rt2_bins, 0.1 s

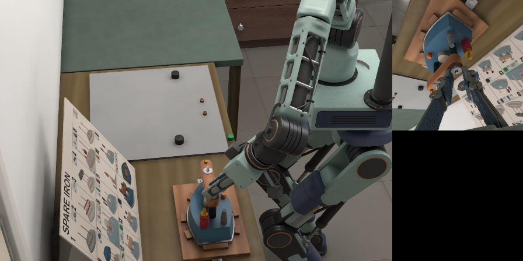R 366 438 940, 46 -29 -84, 54 84 0, 20. Base. Camera 420 1418 1988, -1 -75 -66, -100 1 1

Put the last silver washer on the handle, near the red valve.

0 128 128 127 128 128 128 199 128 128 128
